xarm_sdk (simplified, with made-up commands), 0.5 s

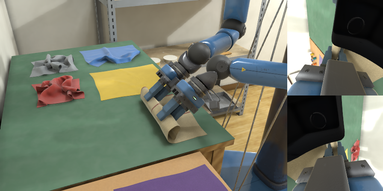R 511 -54 841, 78 -2 -63, 63 -2 78, 19. L 515 68 841, 77 -2 -63, -63 2 -77, 23. Base. Camera 808 668 1312, -30 -81 -50, -93 36 -2
right.set_servo_cartesian([511.0, -53.8, 841.4, 128.9, -0.1, 88.5])
right.set_gripper_position(168)
left.set_servo_cartesian([515.3, 68.4, 841.4, -129.2, 0.3, -91.4])
left.set_gripper_position(212)
base.move(0.0, 0.0, 0.0)

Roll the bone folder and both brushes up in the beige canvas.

right.set_servo_cartesian([504.6, -54.4, 836.2, 115.0, 0.2, 88.5])
right.set_gripper_position(112)
left.set_servo_cartesian([509.1, 69.0, 836.1, -115.5, 0.1, -91.0])
left.set_gripper_position(160)
base.move(0.1, -0.2, 0.0)
